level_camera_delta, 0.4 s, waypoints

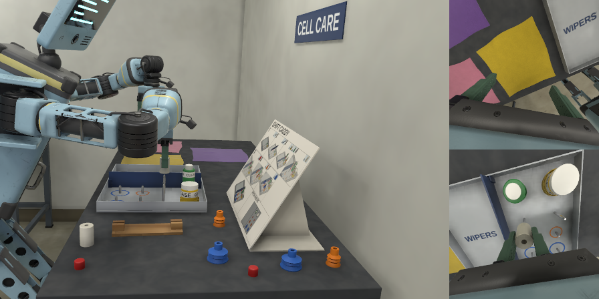R -177 349 1281, 0 100 0, 14 0 -99, 31. L -291 255 1677, 0 100 -1, -55 -1 -84, 110. Base. Camera 462, 1 22 97, 100 -5 0

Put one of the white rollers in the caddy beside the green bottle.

R500505500500501500496 L500500500501498500500
